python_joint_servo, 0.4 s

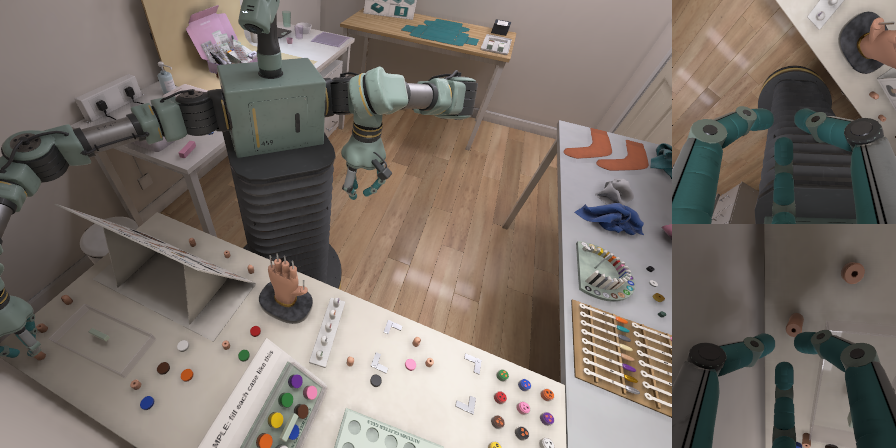R joints 98 77 -113 65 -110 80 37, 444 -686 70, 14 -12 -98, -31 94 -16, 22, tips 0 -18 146, 17 9 146, -17 10 146. L joints 111 29 -81 105 -113 129 -23, 424 109 322, 0 0 -100, 55 -83 0, 23, tips 0 20 146, 17 -10 146, -17 -10 146. Torso joints 316. Base. Camera 956 -174 844, -62 27 -73, 35 94 6
right.servo_j([1.705, 1.339, -1.973, 1.132, -1.916, 1.389, 0.648])
right.gripper.move(0.022)
right.move_thumb(0.000, -0.018, 0.146)
right.move_index(0.017, 0.009, 0.146)
right.move_middle(-0.017, 0.010, 0.146)
left.servo_j([1.939, 0.511, -1.410, 1.836, -1.976, 2.260, -0.398])
left.gripper.move(0.023)
left.move_thumb(0.000, 0.020, 0.146)
left.move_index(0.017, -0.010, 0.146)
left.move_middle(-0.017, -0.010, 0.146)
torso.move(0.316)
base.move(0.000, 0.000, 0.000)

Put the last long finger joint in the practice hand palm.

right.servo_j([1.683, 1.335, -1.973, 1.096, -1.875, 1.391, 0.589])
right.gripper.move(0.025)
right.move_thumb(0.000, -0.023, 0.147)
right.move_index(0.016, 0.010, 0.146)
left.servo_j([1.939, 0.508, -1.411, 1.834, -1.976, 2.260, -0.399])
left.move_index(0.017, -0.009, 0.146)
